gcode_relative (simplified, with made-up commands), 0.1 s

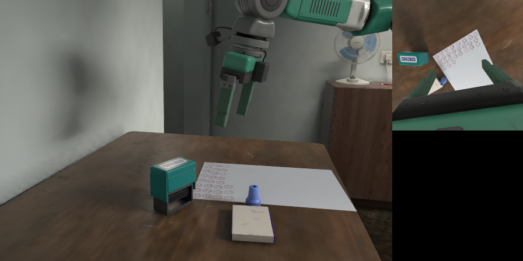R 520 3 146, 19 -6 -98, -25 -97 0, 110. Camera 459 686 280, 19 -95 -24, -98 -20 1

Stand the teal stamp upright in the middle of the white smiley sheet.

G91 G1 X9.2 Y18.7 Z-5.5 A-0.6 B-1.6 C-2.1 S110.0
